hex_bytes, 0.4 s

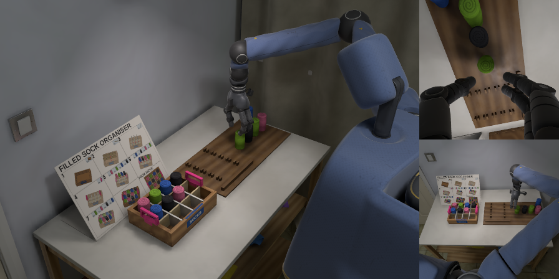R 120 1042 1638, 1 100 -1, 61 -1 -80, 55, tips 0 -39 176, 15 38 178, -15 38 178. Base. Camera 1960, 0 56 83, 100 0 0

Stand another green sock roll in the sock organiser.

9267908AE7F67ED856A39800800800800800800800800800800800800
